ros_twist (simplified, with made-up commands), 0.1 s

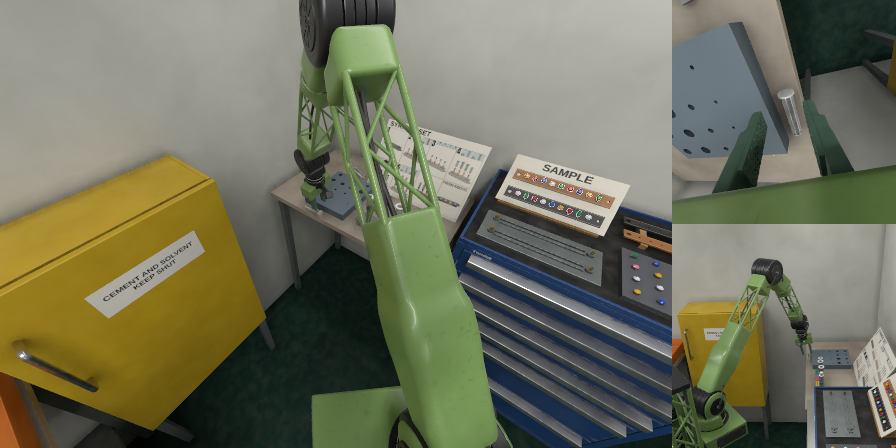R 839 180 64, 20 -6 -98, -70 69 -19, 42. Base. Head -5 44. Camera 22 187 741, 72 -6 -69, -9 -100 0

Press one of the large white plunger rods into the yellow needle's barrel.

twist: {linear: {x: 0.006, y: 0.002, z: -0.042}, angular: {x: 0.01, y: -0.08, z: 0.04}}
gripper: {position: 0.042}
cmd_vel: {linear: {x: 0.000, y: 0.000}, angular: {z: 0.00}}
head: {pan: 0.00, tilt: 0.00}
